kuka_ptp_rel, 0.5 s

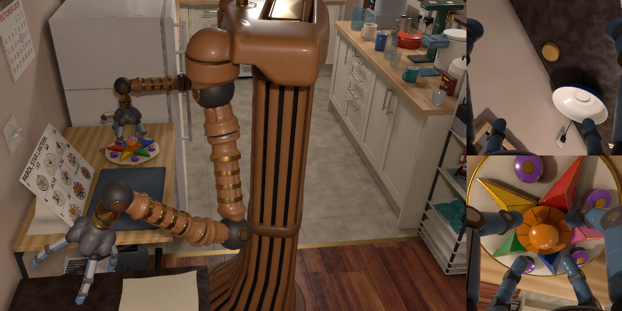R joints 66 48 -90 99 48 -96 132, 627 -338 69, 0 0 -100, -20 -98 0, 82, tips 0 -52 179, 51 -1 179, 0 50 179, -50 1 179. L joints -49 -23 101 132 41 -101 8, 414 626 246, 52 12 -85, -69 -53 -50, 195, tips 0 110 179, 110 0 179, 0 -110 179, -110 0 179. Torso joints 543. Base. Camera -169 1426 1192, 13 -83 -55, -99 -16 0

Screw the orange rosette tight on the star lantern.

R: PTP_REL {A1 1.29, A2 6.01, A3 1.39, A4 15.30, A5 2.06, A6 -2.97, A7 -4.64}
R: GRIP(148.3)
R: SET_thumb({thumb_x 0.0, thumb_y -28.0, thumb_z -0.3})
R: SET_index({index_x 27.7, index_y 0.4, index_z -0.2})
R: SET_middle({middle_x 0.0, middle_y 28.0, middle_z -0.2})
R: SET_ring({ring_x -28.8, ring_y 0.1, ring_z -0.2})
L: PTP_REL {A1 -0.05, A2 -0.03, A3 0.05, A4 0.02, A5 0.04, A6 -0.02, A7 0.04}
